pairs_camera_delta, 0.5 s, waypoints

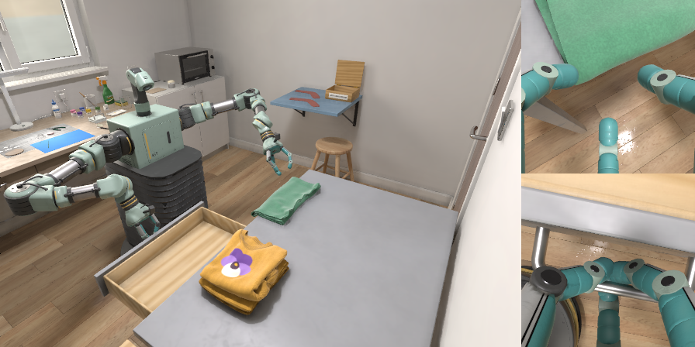R -398 246 1155, 45 85 27, -74 53 -41, 0, tips 0 -2 145, 1 7 145, -8 6 145. L 91 -19 1348, 35 88 -31, -66 0 -75, 54, tips 0 35 146, 31 -18 147, -31 -17 147. Base. Camera 1483, -2 -87 -50

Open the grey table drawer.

R: position x=-1 y=-3 z=+0 rotation rx=+0.3 ry=+1.5 rz=+1.2 grip=+22 thumb thumb_x=+0 thumb_y=-15 thumb_z=+2 index index_x=+14 index_y=+3 index_z=+2 middle middle_x=-9 middle_y=+4 middle_z=+1 | L: position x=+0 y=-1 z=+1 rotation rx=-0.1 ry=+0.0 rz=+0.0 grip=-1 thumb thumb_x=+0 thumb_y=+0 thumb_z=+0 index index_x=+0 index_y=+0 index_z=+0 middle middle_x=+0 middle_y=+0 middle_z=+0 | base forward=+0 left=+0 turn_left=+0.0
